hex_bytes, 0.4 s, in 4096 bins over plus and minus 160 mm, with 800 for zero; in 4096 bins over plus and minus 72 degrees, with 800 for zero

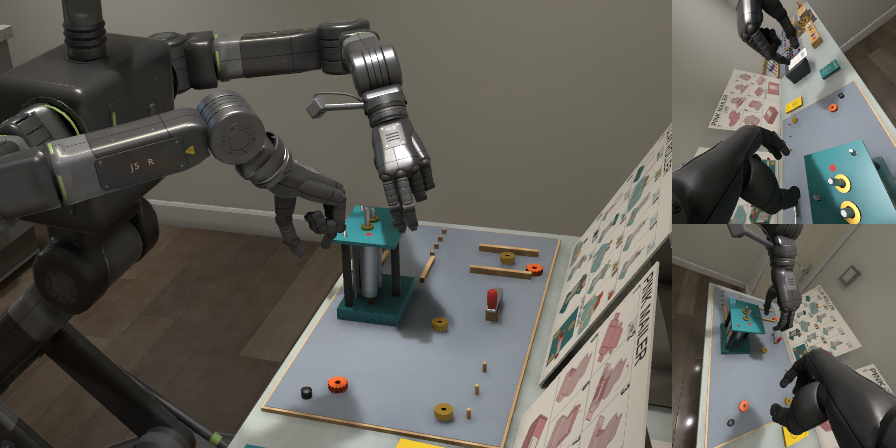R -64 577 1094, 0 100 0, 86 0 51, 14, tips 15 26 124, 15 67 125, 6 43 74, -10 40 66, -22 39 60. L 66 626 1271, 20 98 -1, -6 2 100, 47, tips 15 -18 125, 23 -78 126, 6 -81 126, -10 -40 66, -21 -39 60. Base. Camera 821, -3 45 89, 100 6 0

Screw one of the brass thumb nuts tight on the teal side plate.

800800800800800800DA380080080080080080080080080080080080080080080073A717BCD8058BE8C29FC8067DA7FB8008257FA80081B8018008008007FE7F97F3800800800
